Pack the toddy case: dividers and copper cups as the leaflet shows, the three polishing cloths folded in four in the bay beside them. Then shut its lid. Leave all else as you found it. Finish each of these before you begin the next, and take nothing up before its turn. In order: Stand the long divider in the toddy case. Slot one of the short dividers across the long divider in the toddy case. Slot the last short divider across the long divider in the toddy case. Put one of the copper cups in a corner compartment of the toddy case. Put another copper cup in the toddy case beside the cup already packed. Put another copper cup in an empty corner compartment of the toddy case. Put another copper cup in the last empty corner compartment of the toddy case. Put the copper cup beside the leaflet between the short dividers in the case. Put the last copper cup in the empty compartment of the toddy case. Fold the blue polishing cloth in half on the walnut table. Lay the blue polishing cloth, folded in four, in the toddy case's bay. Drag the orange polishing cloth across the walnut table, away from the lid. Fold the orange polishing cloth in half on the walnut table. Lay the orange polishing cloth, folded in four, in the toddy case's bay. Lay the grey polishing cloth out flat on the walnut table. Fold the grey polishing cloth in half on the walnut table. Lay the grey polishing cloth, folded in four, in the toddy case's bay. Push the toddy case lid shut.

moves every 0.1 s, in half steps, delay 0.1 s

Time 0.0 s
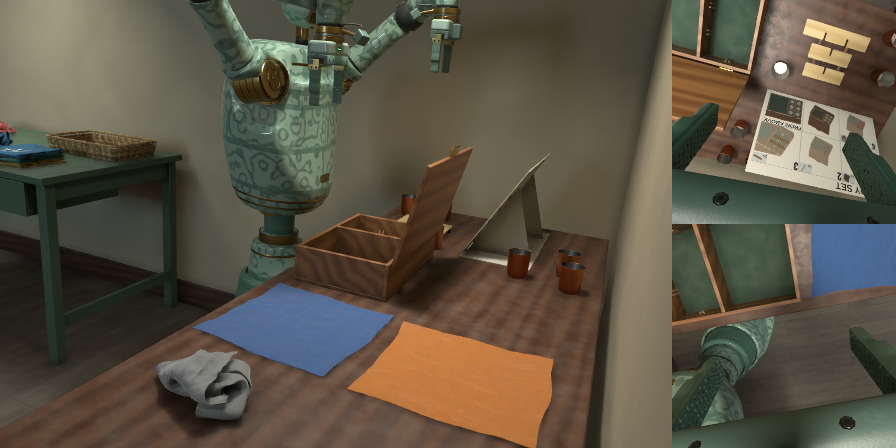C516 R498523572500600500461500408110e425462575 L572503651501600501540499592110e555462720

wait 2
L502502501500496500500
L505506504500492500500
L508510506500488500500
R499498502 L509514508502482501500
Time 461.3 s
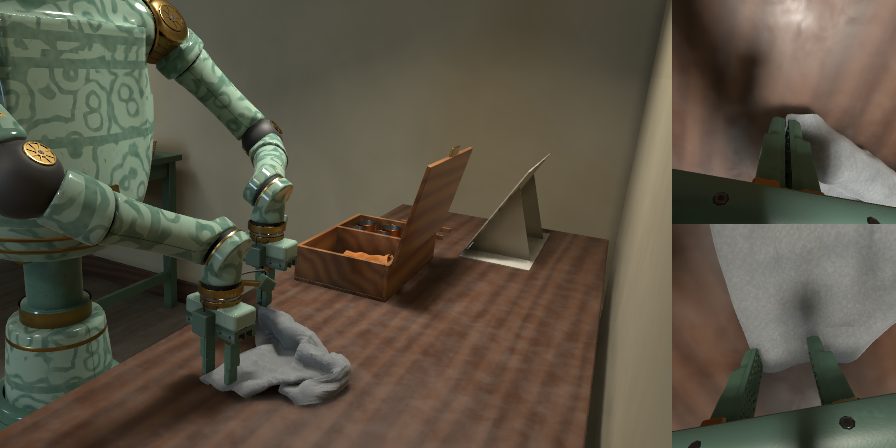C516 R463625455500600500581500442040e412538413 L473613502500600500589501455002e462544572

hold
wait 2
R499502502
R499504502
R500506500
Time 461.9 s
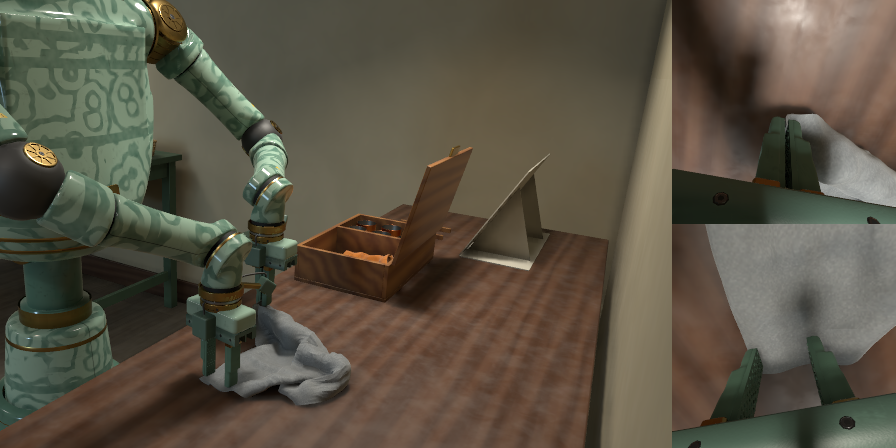C516 R463626455500600500581500442040e412538414 L473613502500600500589501455002e462544572

R500506500
R498506499
R498506499
R498506499500500500500
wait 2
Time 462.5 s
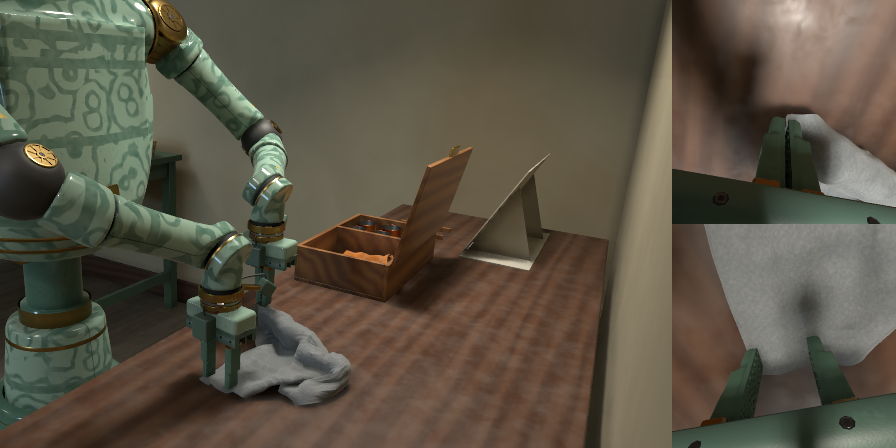C516 R463626455500600500581500442040e412538414 L473613502500600500589501455002e462544572

R498506499500500500492
hold
hold
hold
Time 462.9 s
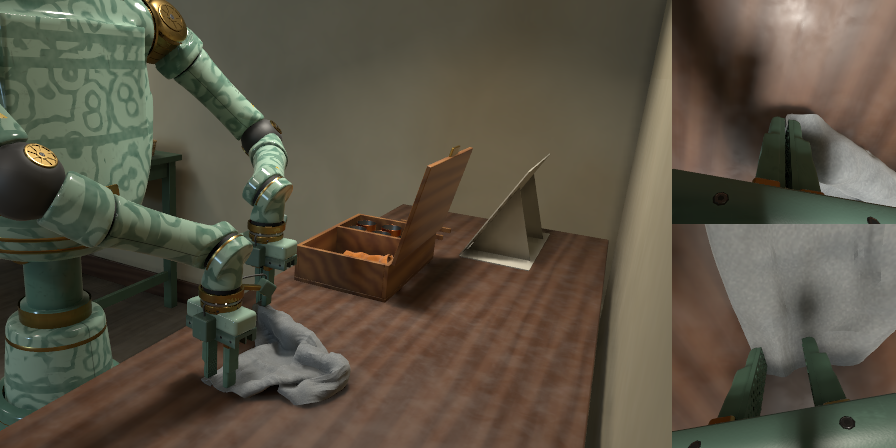C516 R463626455499600501581501442033e412538414 L473613502500600500589500455002e462544572

R498504499498500499494
hold
R500506497498500499494
hold
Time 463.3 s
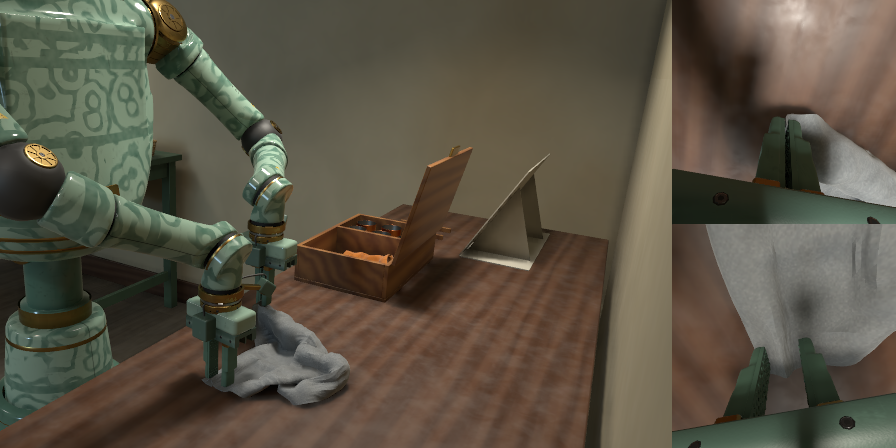C516 R463626455500600500581500442021e412538414 L473613502500600500589501455002e462544572

R500506497500500500494
hold
R500504497500500500492
R498506499498500499492
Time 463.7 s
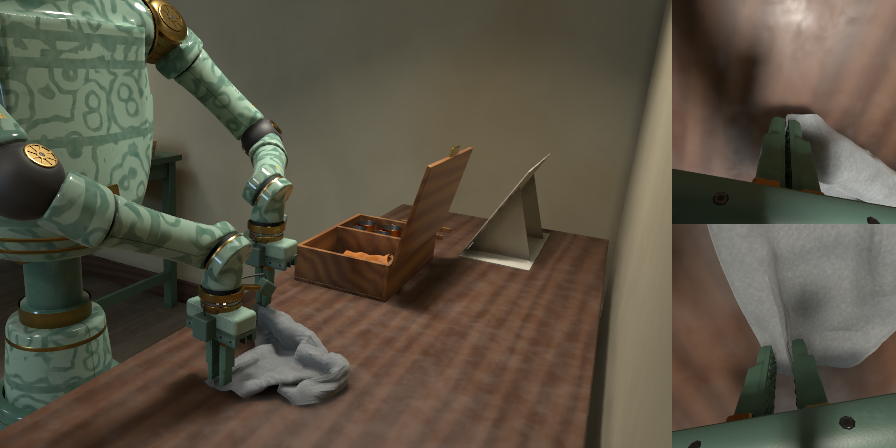C516 R463626455500600500582500442008e412538414 L473613502500600500589500455002e462544572

R497508500
hold
hold
R496506499
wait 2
R497506500
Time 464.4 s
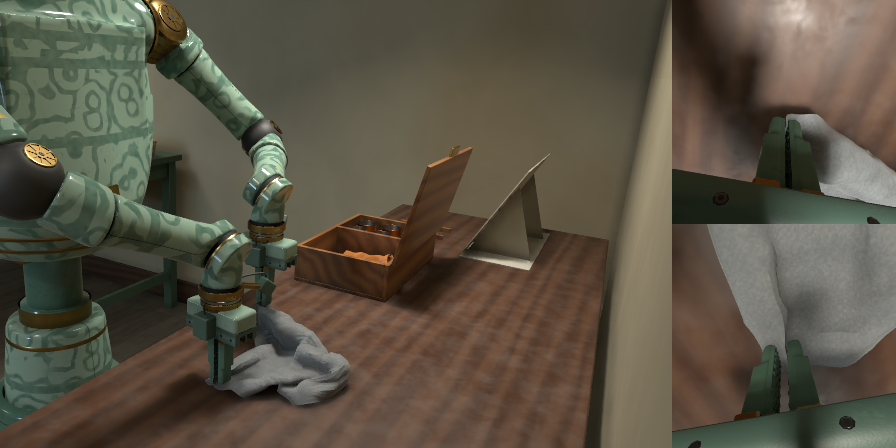C516 R463626455500600500582500442008e412538413 L473613502500600500589501455002e462544572

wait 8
R496504499
hold
R498506499
hold
hold
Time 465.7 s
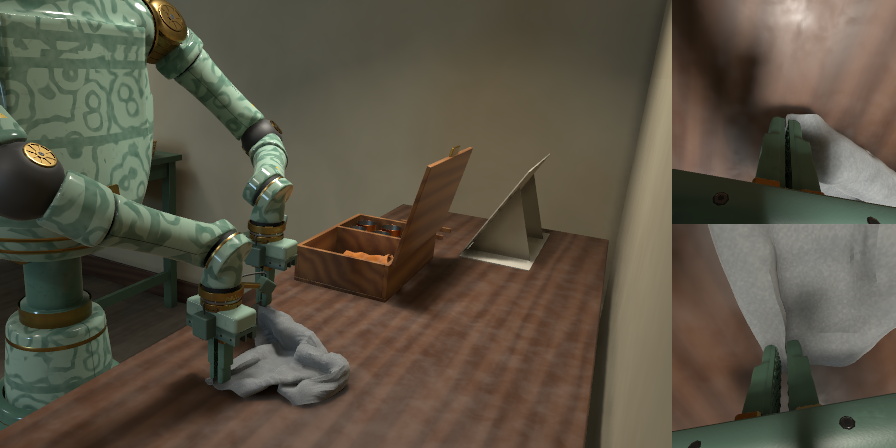C516 R463625455500600500582500442008e412538414 L473613502500600500589500455002e462544572

hold
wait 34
R498502499500500500497
hold
R497504497
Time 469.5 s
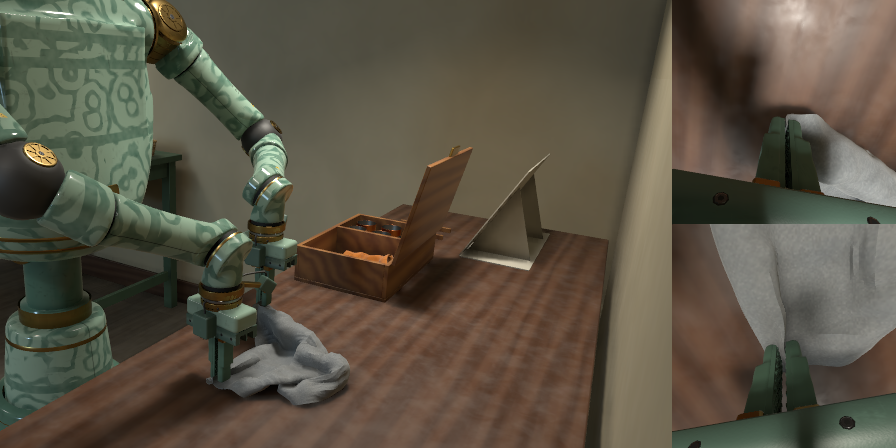C516 R463625455500600500582500442004e412538413 L473613502500600500589500455002e462544572

hold
hold
R497504497
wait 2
R497500497
R497494497
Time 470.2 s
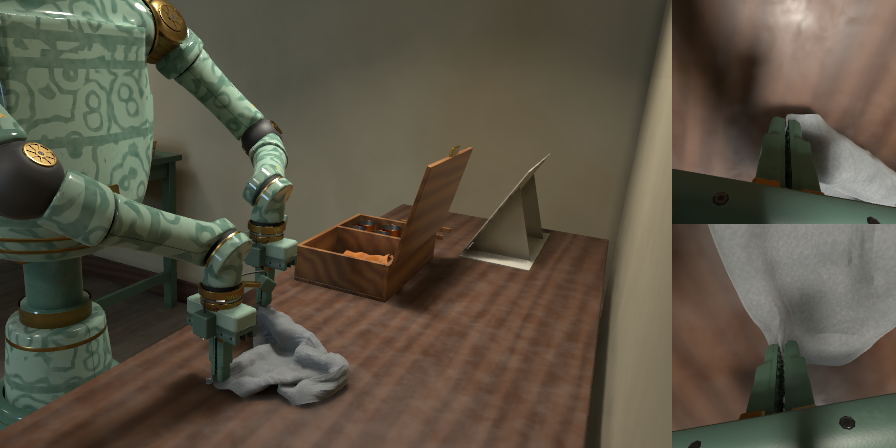C516 R463625455500600500582500442004e412538413 L473613502500600500589501455002e462544572

R497488497
R497482497
R494478498499496502500
R491476495499492502500
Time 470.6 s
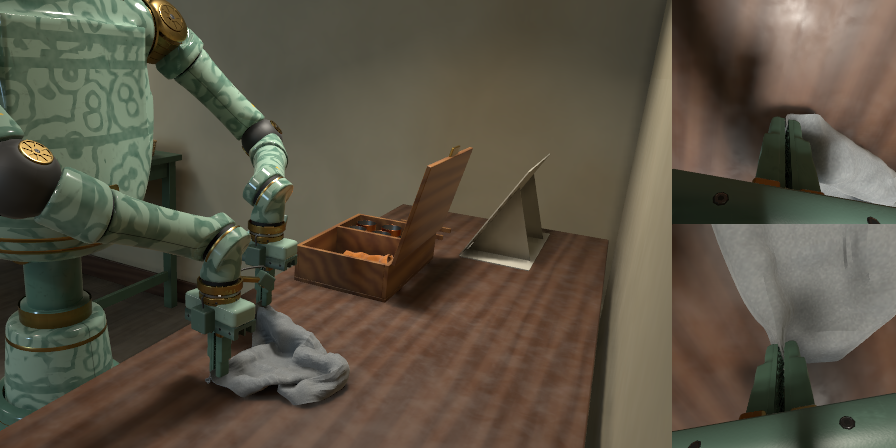C516 R462622455500600500582500443003e412537411 L473613502500600500589501455002e462544572

R490476494500490500500
R490478494502490501500
R490478494502488501500
R490478494499490502500
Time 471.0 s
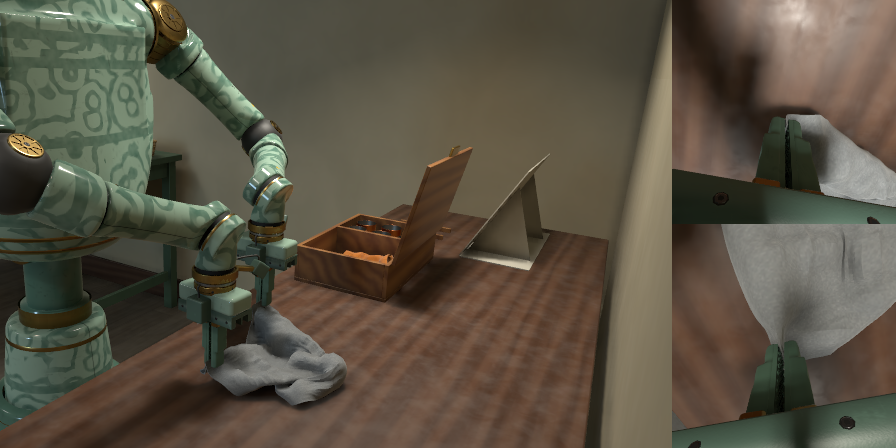C516 R460617454500600500586500450003e411534406 L473613502500600500589501455002e462544572

R490480494499492502500
R491484495500492500500
R493488496500494500500
R497492497500496500500
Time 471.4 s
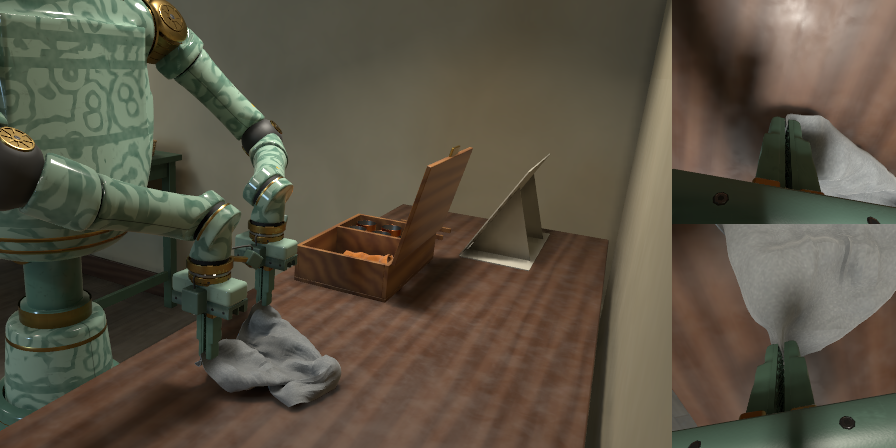C516 R459613452500600499589500454003e410533403 L473613502500600500589501455002e462544572

hold
R500498500
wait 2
R502492494 L504488495
R506482490 L511478491
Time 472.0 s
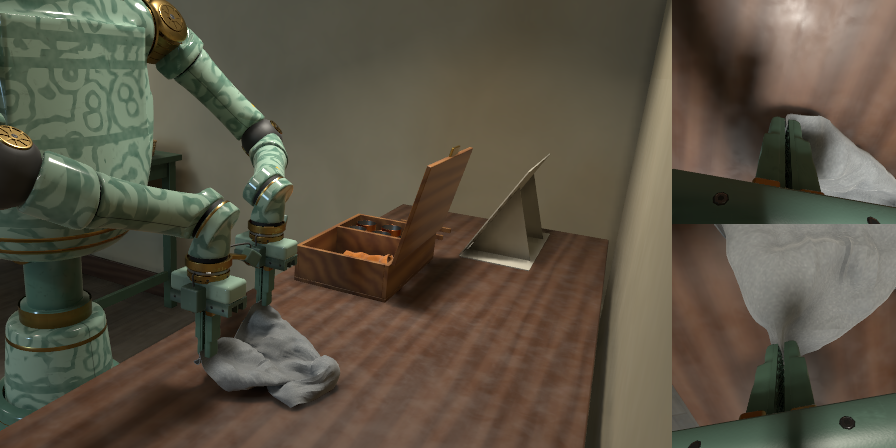C516 R458613452500600500589500455003e411532403 L473613502500600500589501455002e463544572

R513470482 L517464483
R517462477 L522456480
R519454474 L528446476
R521448473 L530442473
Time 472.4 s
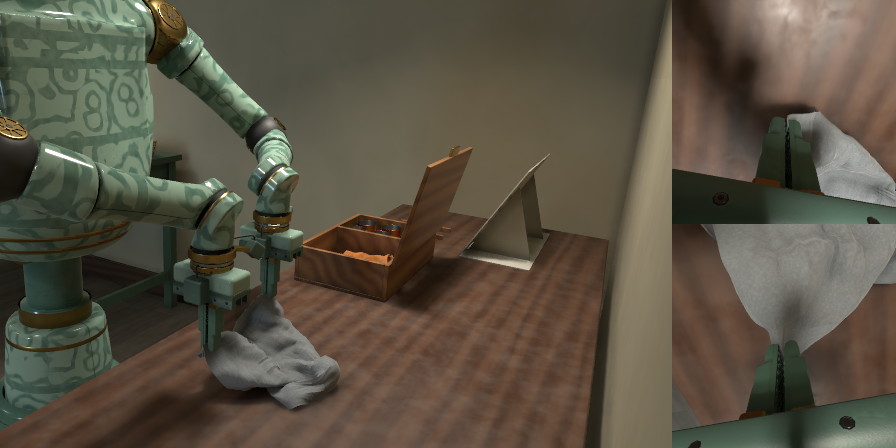C516 R461606448500600500589500455003e411528400 L478605499500600500589500455002e467541569

R522448471 L532440472
R523448470 L532440472
R523448470502498501500 L533440473
R522448471 L530440473
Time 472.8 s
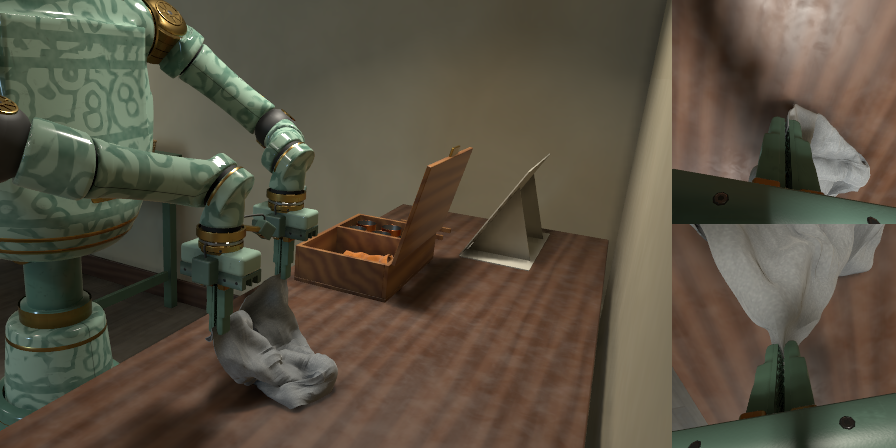C516 R466596442500600500589500455003e412521396 L484593493500600500590500455002e473535563

R523448470500500500500 L530440473
R523448470498500499500 L532440475
R523450470498500496500 L533440473498500499500
R526450470498500496500 L533440470498500496500
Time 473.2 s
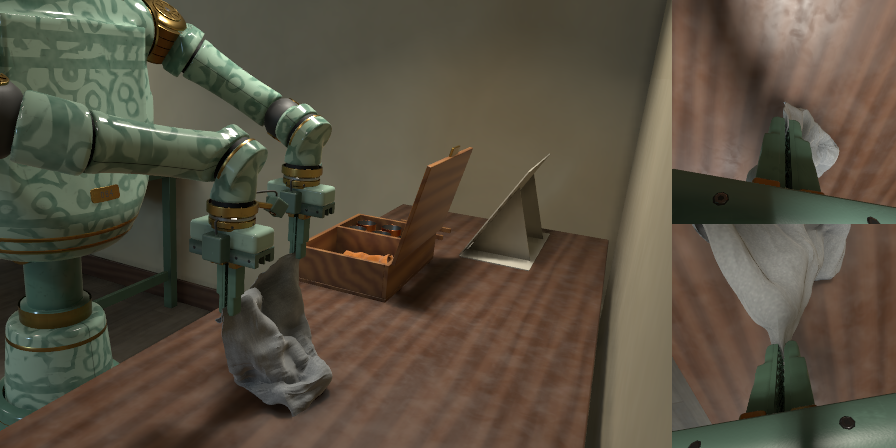C516 R471585435500600500590500456003e413515393 L491581487500600500590500456002e478529557

R527448468497500495500 L533440470497500495500
R527450468495500493500 L536442470495500493500
R527452468496500492500 L537442471496500492500e512476471
R530452468495500490500 L537442469496502489500
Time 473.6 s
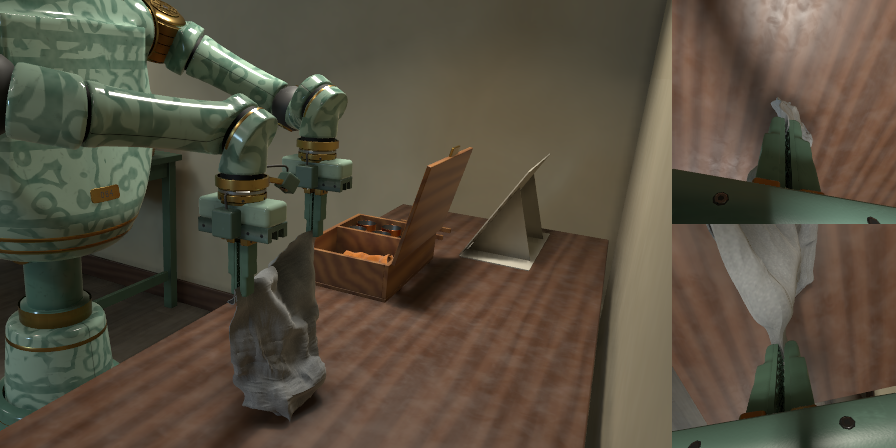C516 R477575429504600497589495456003e413509391 L499569481504600498590496456002e481522551

R529452466495500488500 L538442467495500488500
R530452465495500488500 L538444467493500486500
R531452466495500488500 L538444467493500486500
R533450468493500486500 L538444467492500485500
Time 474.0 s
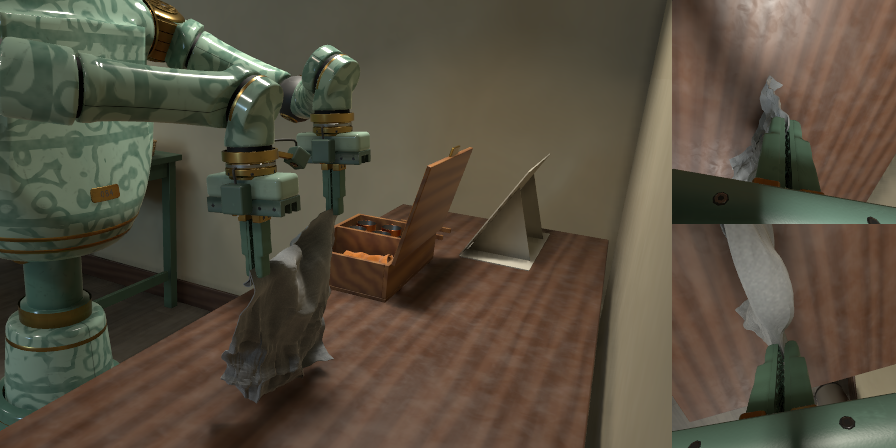C516 R483565421512599494589486456003e413504389 L507557474512599494589487456002e484517545

R531452466493500486500 L540444468492500485500
R530454468493498486500 L538446467493500486500
R527458471493500489500 L536450470495500488500
R522464474495500490500 L529456475495500488500
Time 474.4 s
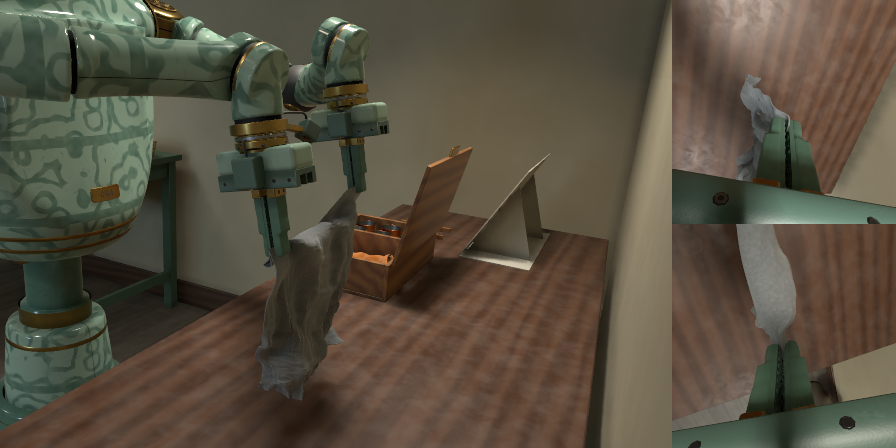C516 R490555415522597489587476457003e413500388 L515546467521597490587477457002e485511539

R517472480496500492500 L521468484495500490500
R510480488497500495500 L515478489
L507490495498500496500
R501496498498500499500 L501496498
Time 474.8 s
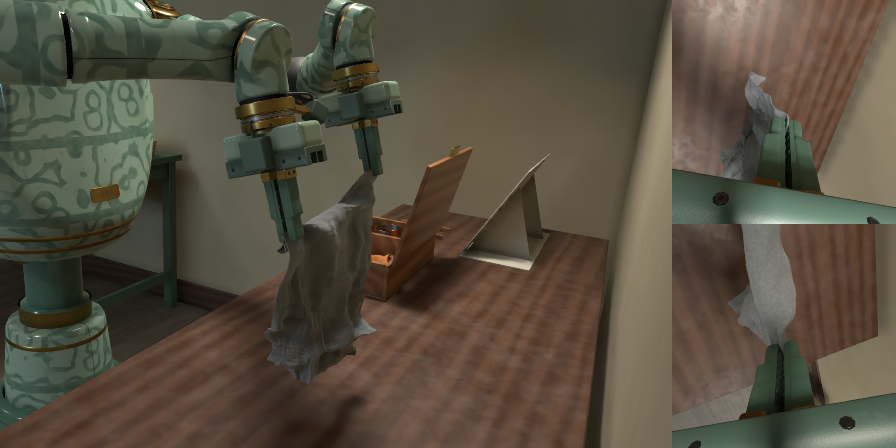C516 R493550411526596487586471458003e413498387 L519540463526596487586471457002e485509537

hold
hold
hold
R498500499 L499500502
